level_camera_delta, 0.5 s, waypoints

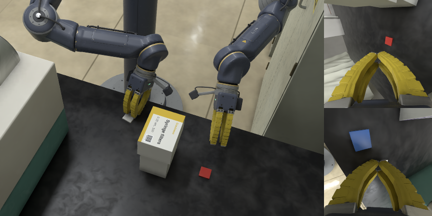R -28 1085 797, -24 89 -39, -46 -46 -76, 0. L 232 983 624, -10 70 -71, 7 71 70, 0. Camera 1094, 5 79 60, 100 -7 0

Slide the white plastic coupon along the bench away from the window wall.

R462500414486484507500 L500500500
